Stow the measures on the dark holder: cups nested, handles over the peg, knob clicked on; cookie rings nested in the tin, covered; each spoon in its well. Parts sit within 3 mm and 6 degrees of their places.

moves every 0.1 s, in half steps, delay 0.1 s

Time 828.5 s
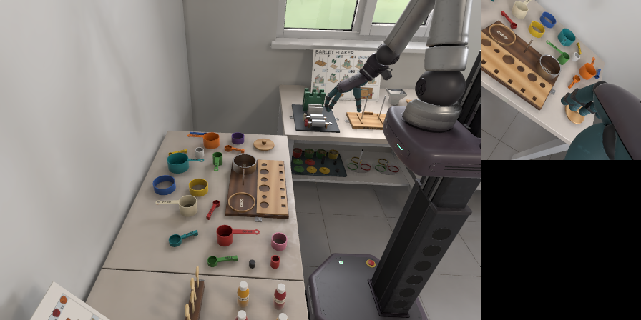C537 R603637518500600500400500502096t515488623i521606624m504606625r487607622l472604602e642506486

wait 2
Ri501500500r500489501l500498501
Ri502500500m501500500r500458494l502476507
Ri502500500m502500500r502437467l506446496
Rm502500500r503449447l507439468
Rr502477457l505461455
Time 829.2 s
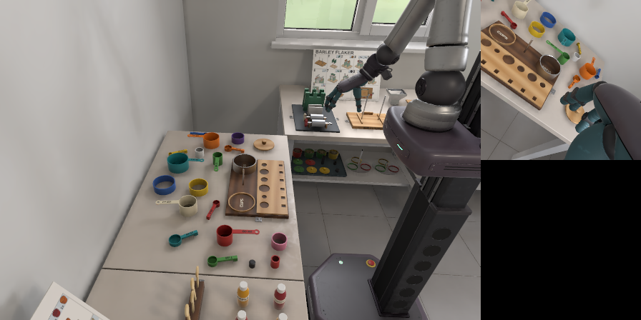C537 R603637518500600500400500502096t515488623i523605624m505606625r488563613l474577609e642506486

Rl501489465
Rr500500496l500501484
Rr500500498
Rr500501495l501500497 B503498500
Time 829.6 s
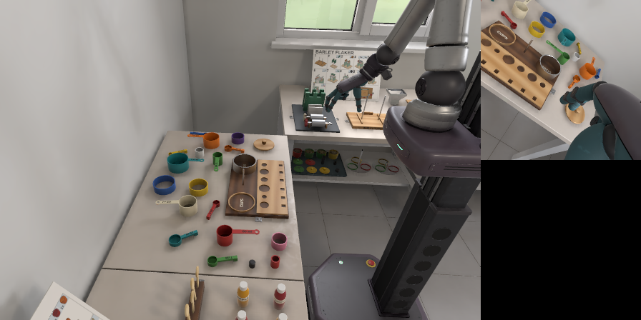C537 R603637518500600500400500502096t515488623i523606624m506606625r490540571l478539563e642506486

Rr500501496 B511494500
Rr500500498 B523488500
Rr500500499 B535482499
B544476499
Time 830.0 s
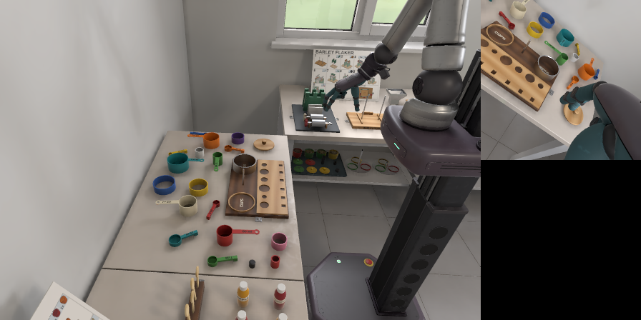C537 R600637520500600500400500502096t515488623i523606624m506606625r490540567l479539560e638506488

B551472499
B556469500
B559468500
B559468499
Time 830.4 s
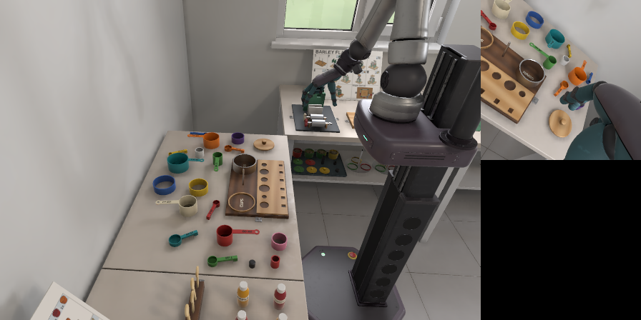C537 R580637532500600500400500503096t515488623i523606624m506606625r490540566l479539560e618506500

B557470499
B552472499
B545476500
B535481500
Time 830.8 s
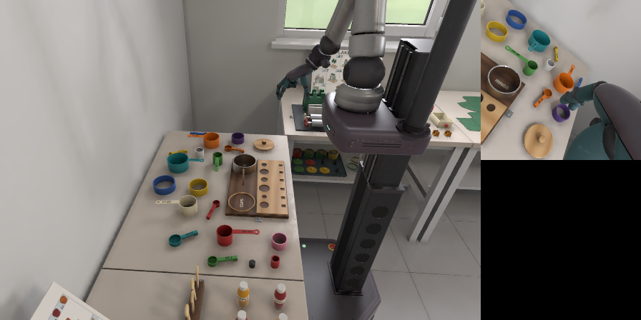C537 R556638545500600500400500503096t515488623i523606624m506606625r490540566l479539560e595506513

R505498497 B524487500
B513493499
hold
hold
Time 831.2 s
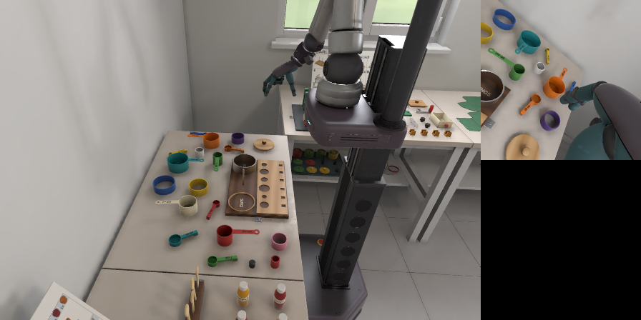C537 R545638552500600500400500503096t515488623i523606624m506606625r490540566l479539560e584506519

hold
hold
hold
hold
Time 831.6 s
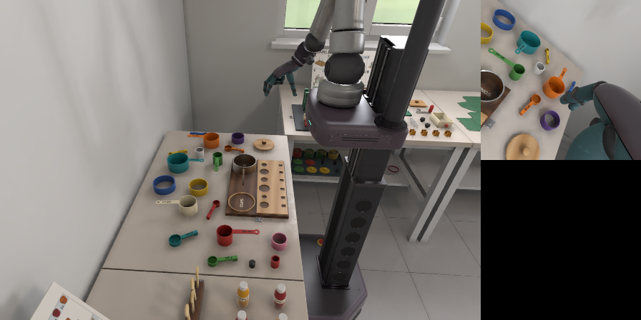C537 R546637551500600500400500503096t515488623i523606624m506606625r490540566l479539560e584506519

hold
R499498498
R489486496500504500500
R473474491500510500500
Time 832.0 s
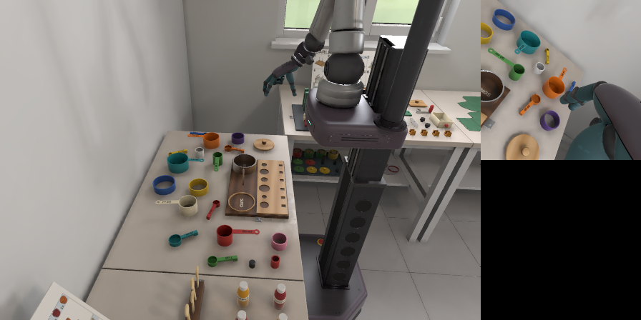C537 R546637551500600500400500503096t515488623i523606624m506606625r490540566l479539560e584506519

R445470483500520500500
R416474474500532500500
R394484470500540500500
R383494466501544502500
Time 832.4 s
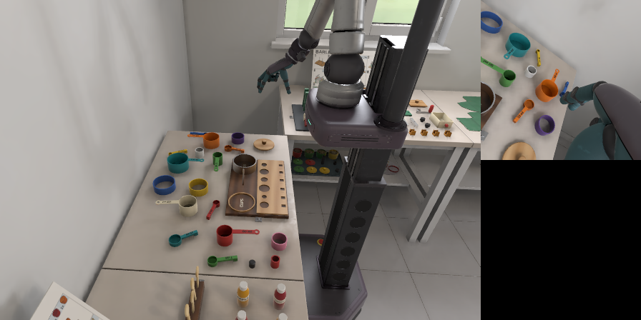C537 R537633549500600500401500514096t515488623i523606624m506606625r490540566l479539560e582504513

R387502464500542500500
R398508465500540500500
R407512465499536498500
R413512469500534500500
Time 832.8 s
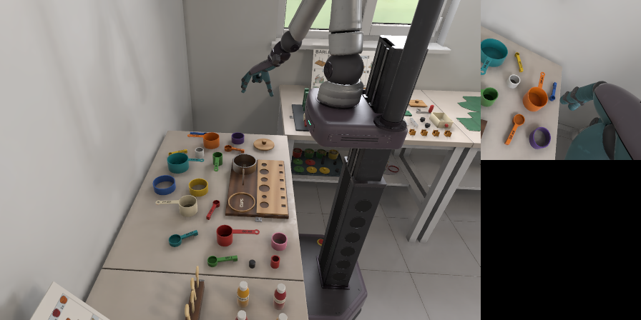C537 R520634544500600500406500535096t515488623i523606624m506606625r490540566l479539560e577504511

R417512472500532500500
R418514473500532500500
R421514474500532500500
R416518474500532500500
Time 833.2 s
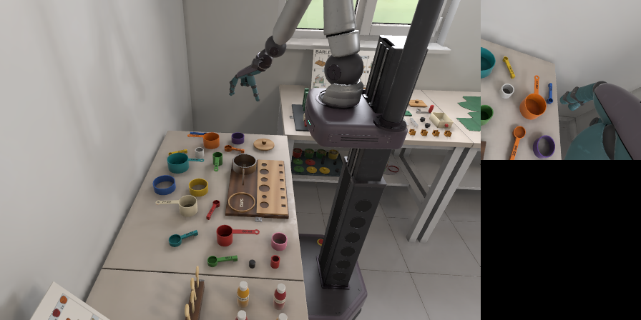C537 R507636540500600500414501550096t515488623i523606624m506606625r490540566l479539560e564505507

R411522473501534502500
R406526472503536501500
R396532469503540501500
R385538465503544501500
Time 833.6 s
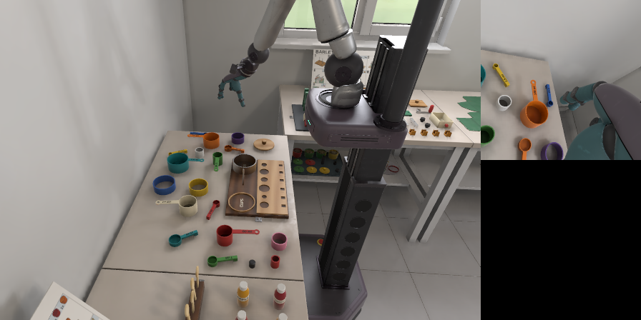C537 R494640536501600499424501565096t515488623i523606624m506606625r490540566l479539560e548508496

R374548462503546501500
R369554460503548501500
R368562458501548502500
R368570458502548504500
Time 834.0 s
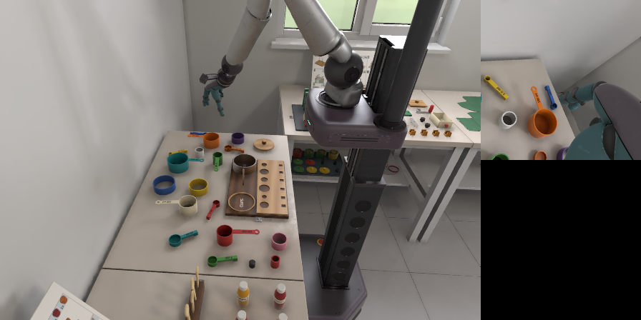C537 R475647531501600499442501582096t515488623i523606624m506606625r490540566l479539560e527523471

R373580460502544504500e429702355
R381590462503542501500e442706390
R390600467503540501500e452700430
R401610471501538502500e457696463
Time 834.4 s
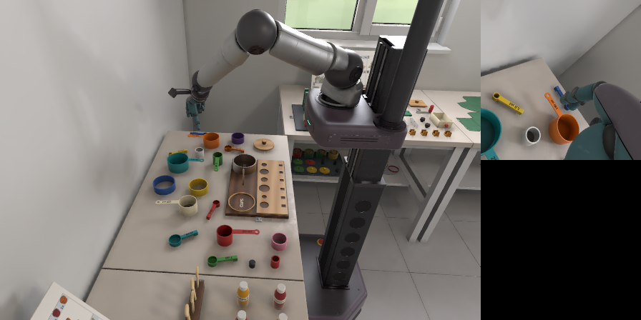C537 R455659525500600500463500593096t515488623i523606624m506606625r490540566l479539560e515552447

R414622475501534502500
R427630478500528500500
R445628483500522500500
R462622490500516500500
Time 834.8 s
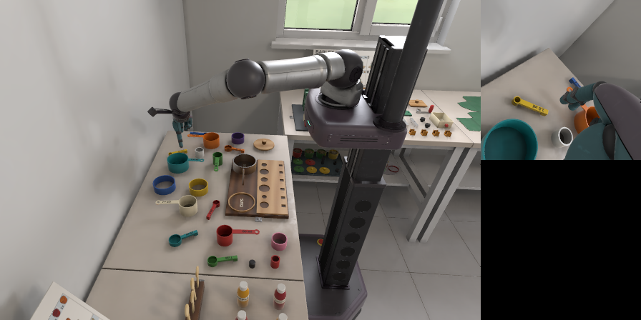C537 R442678521500600500480500598096t515488623i523606624m506606625r490540566l479539560e509580443

R477602494
R487580497499506503500
R496552500
hold
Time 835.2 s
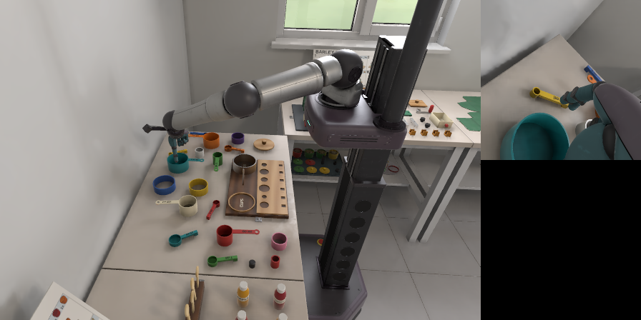C537 R437693520500600500486500599096t515488623i523606624m506606625r490540566l479539560e507596447

R501512502500500500500
hold
hold
hold
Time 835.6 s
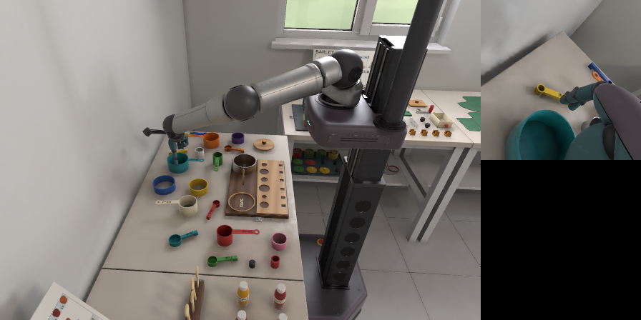C537 R437696520500600500486500599096t515488623i523606624m506606625r490540566l479539560e507599448

R504498503
hold
R504500503
R504508500
R504518500
R504526500
R504526500
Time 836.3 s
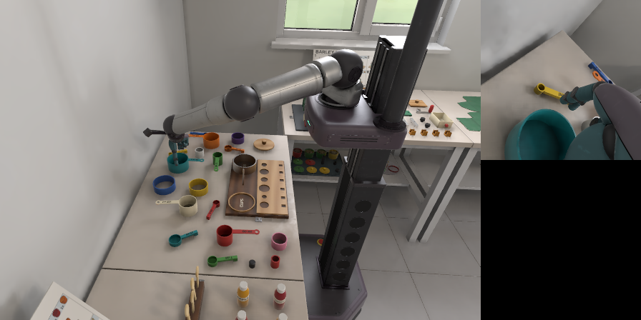C537 R438697520500600500486500599096t515488623i523606624m506606625r490540566l479539560e507600448

R503522501
R503514501
hold
hold
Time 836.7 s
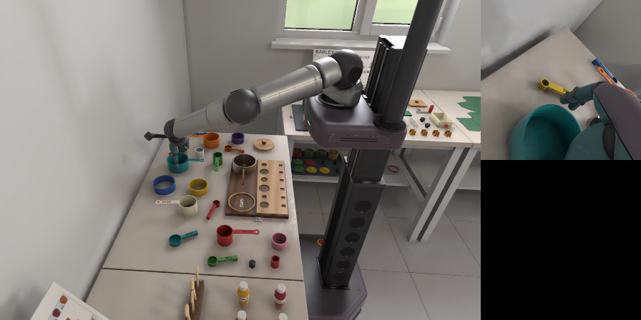C537 R438701519500600500486500599096t515488623i523606624m506606625r490540566l479539560e507603449

hold
R501500502t500508501i500489501m500492500
Rt500512501i500485501m500488500
Rt500513501i501487500m500488500
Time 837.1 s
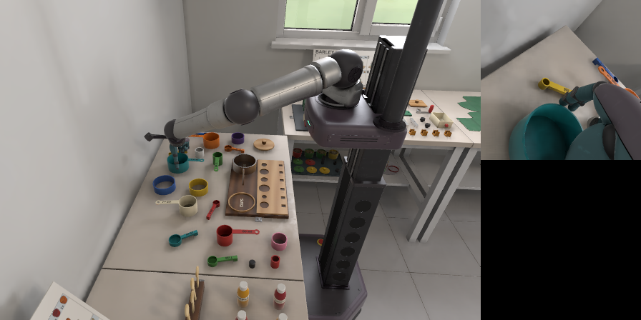C537 R438701519500600500486500599093t515492624i523599626m506602625r490540566l479539560e507603449

Rt500502501i500501500m500501500
Rt501509502i500498501m500501500r500500499l500501498
Rt501516503i499494502m500497501r500500497l501500497
Rt501518502i499490502m500493500l501500497
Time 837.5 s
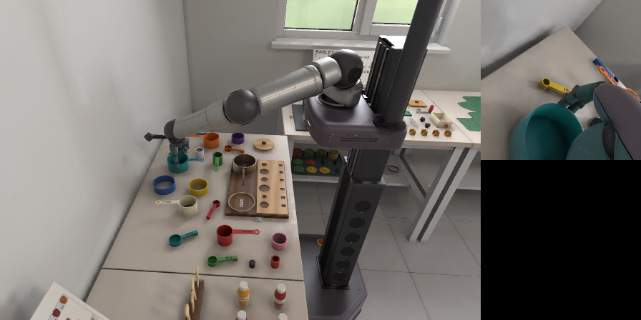C537 R438701520500600500486500599087t515495625i524597625m506598625r490540566l479539559e507603449

Rt500517501i499488501m500491500r500500497l501500497
Ri499488501r500500497
Rl500500498
Rt501517501m500493500r500500497l500500498
hold
Rr500501497l500501498
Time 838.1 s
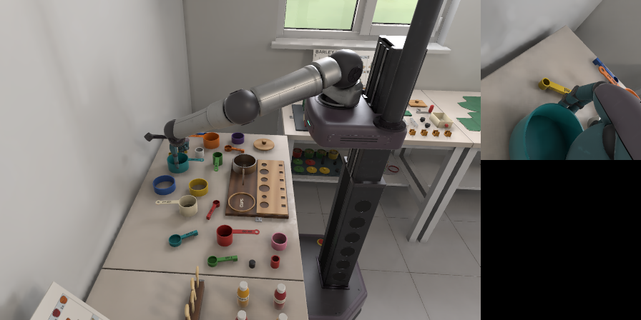C537 R438701520500600500486500599084t515497625i523596625m506597625r490540560l479539554e507603449

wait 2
R504498503r500501498l500501499
R505498502
hold
Rr499501499l500501499
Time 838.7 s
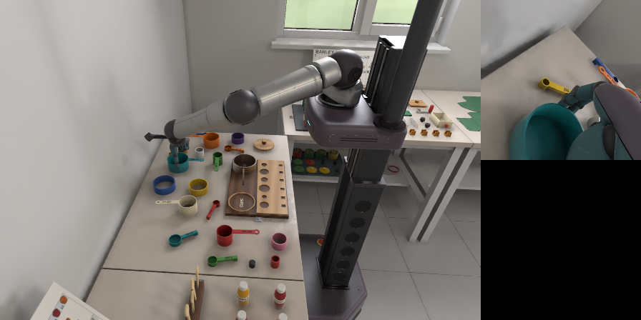C537 R438701520500600500486500599084t515497625i523596625m506597625r490541557l478541552e507603449

hold
hold
R504478500498498501500
R510458497498496501500
R522430485498486501500
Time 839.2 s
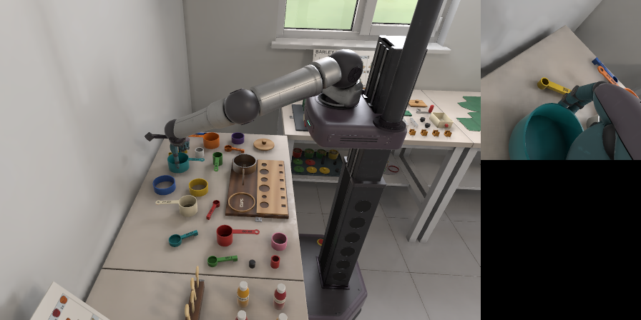C537 R438700520500600500486500599084t515497625i523596625m506597625r489542556l478542551e507603449

R540414472500476500500
R561406452500460500500
R582410435500448500500
R600420422500438500500
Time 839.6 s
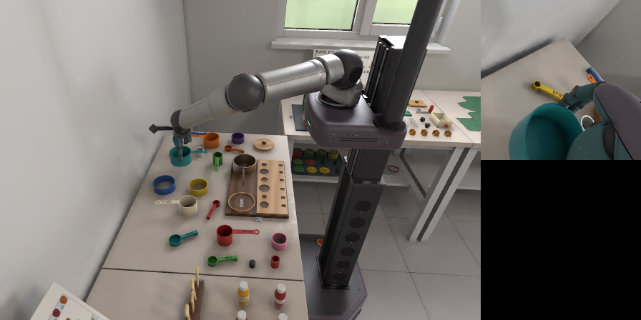C537 R444688515499600500473500596084t515497625i523596625m506597625r489542556l478542551e509589442

R610430415502432499500
R616442410502428499500
R619452406501426497500
R621460405499424498500
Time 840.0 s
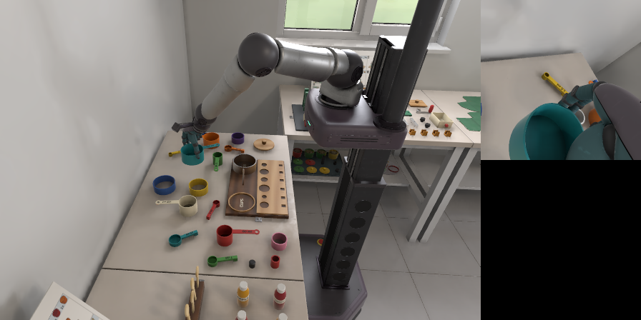C537 R459677502499600500441499581084t515497625i523596625m506597625r489542556l478542551e516562438

R621466402500424500500
R620472399498422501500
R621480398498422501500
R620488399497420499500
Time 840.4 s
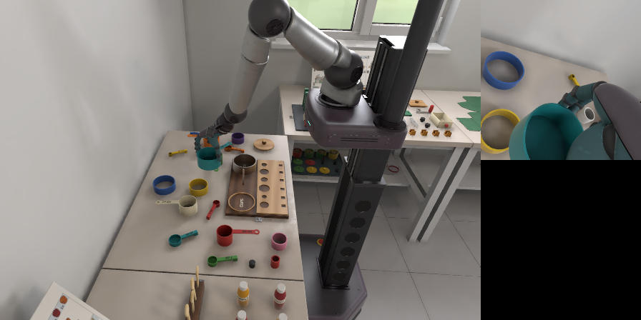C537 R477672488500600501414499552084t515497625i523596625m506597625r489542556l478542551e521541446

R621498401497422499500
R618516404497424499500
R612538410497428499500
R596558424497438499500
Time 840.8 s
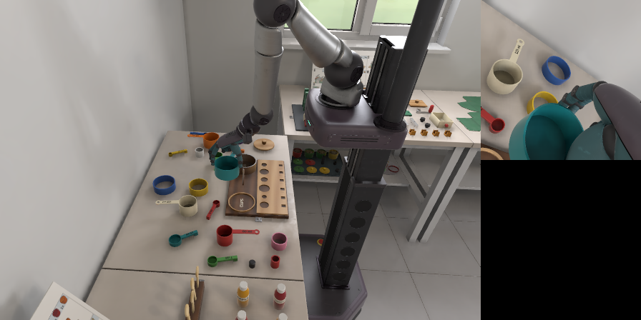C537 R495672472499600501401499513084t515497625i523596625m506597625r489542556l478542551e524536449

R576572441497452499500
R551572464498468501500
R531562481
R516542492500492500500
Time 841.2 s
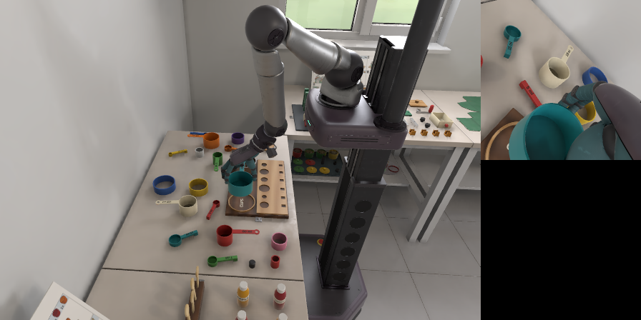C537 R506683463499600500401500488084t515497625i523596625m506597625r489542556l478542551e520548442

hold
hold
hold
hold
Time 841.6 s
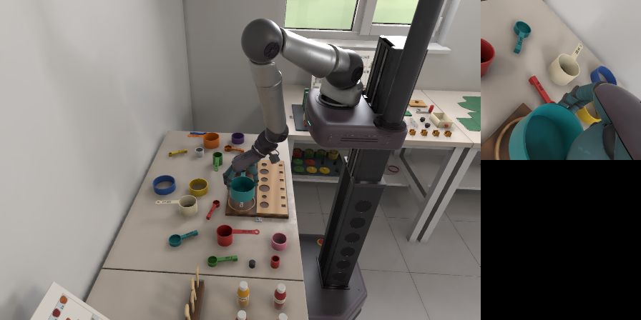C537 R508687462500600500401500486084t515497625i523596625m506597625r489542556l478542551e517555440

R501502502
R500504500
R500512500
R500516500
R501518502e496524491
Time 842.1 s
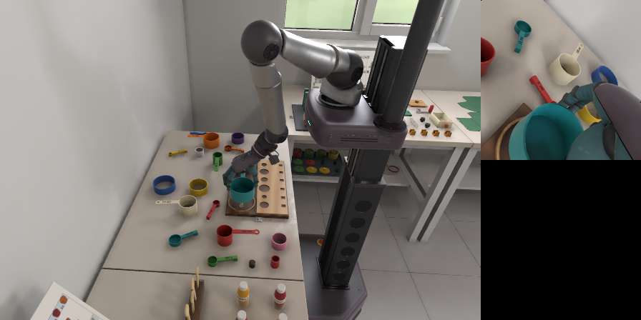C537 R507688462500600500401500486084t515497625i523596625m506597625r489542556l478542551e517555440

R501516502
hold
hold
hold
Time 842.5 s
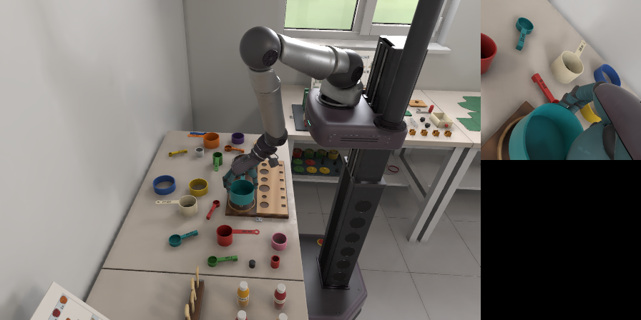C537 R507690462500600500401500486084t515497625i523596625m506597625r489542556l478542551e517559439

hold
R504502503
R504508503
R505516502
R503524501
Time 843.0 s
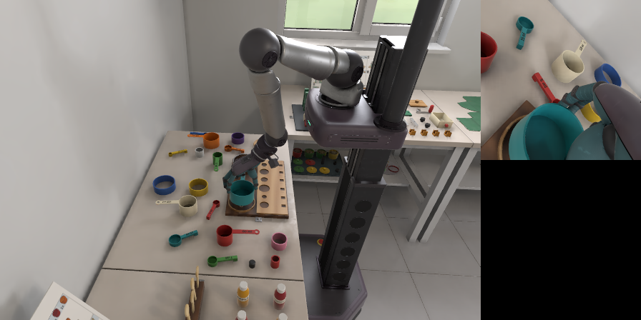C537 R507691462500600500401500486084t515497625i523596625m506597625r489542556l478542551e516559439

R503530501
R503532501
R503526501
R503520501t501512501i499492501m500495500r500501500
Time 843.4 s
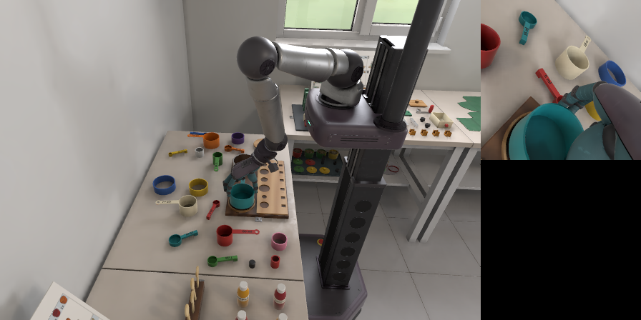C537 R507696462500600500401500486084t515497625i523596625m506597625r489542556l478542551e515564438

Rt500504500i500497500m500498500
Rt500499500i500501500m500501500r500499500
Rt500497500i500504500m500504500r500499500
Rt500496500m500506500
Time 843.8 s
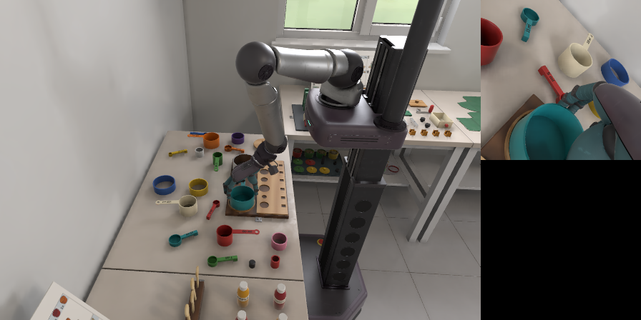C537 R508698462500600500401500486088t515495624i523597625m506598625r490542556l478542551e514567438

Rt500495500i500505500r500499504l501498504
Rt500497500r500499503l500499503
Rr500499507l501498506
Rl500500503
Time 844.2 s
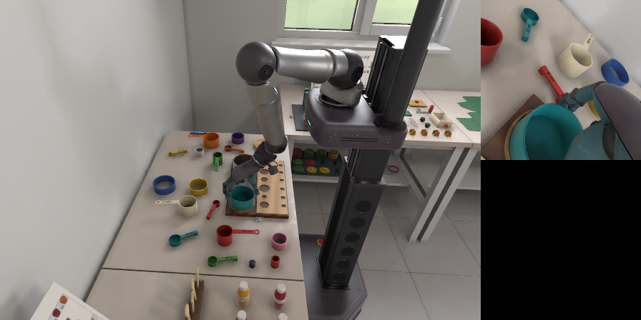C537 R508698462500600500401500486096t515490624i523604625m506603625r490541559l478540554e514567438

Rl500500503
Rr500500502l500500502
Rr500500502
Rr500500502
Rl501500501
hold
